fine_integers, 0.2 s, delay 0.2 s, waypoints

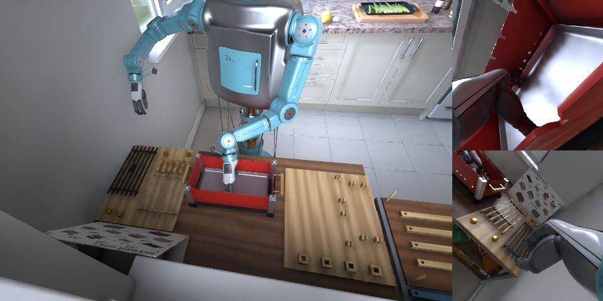R 378 -401 237, 0 0 -100, 91 42 0, 26, tips 15 26 124, 22 68 126, 4 67 126. L 465 146 52, -15 24 -96, -94 -34 6, 96, tips 16 19 119, 21 -117 117, 4 -115 120. Base. Camera 908 430 921, -53 -37 -76, -49 87 -8
37799,-40098,23708,-16890,-26474,27,2602,1496,2623,12403,2150,6762,12571,378,6688,12556,46518,14558,5210,-24534,17287,3966,9600,1565,1916,11870,2139,-11670,11738,380,-11510,11952,0,0,0

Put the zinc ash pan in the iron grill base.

37903,-40082,23681,-16891,-26478,27,2634,1490,2616,12403,2156,6838,12468,376,6681,12559,46692,14657,5210,-24593,17380,4100,9600,1450,2646,11571,2145,-11637,11814,482,-11874,11862,13,-1,-4
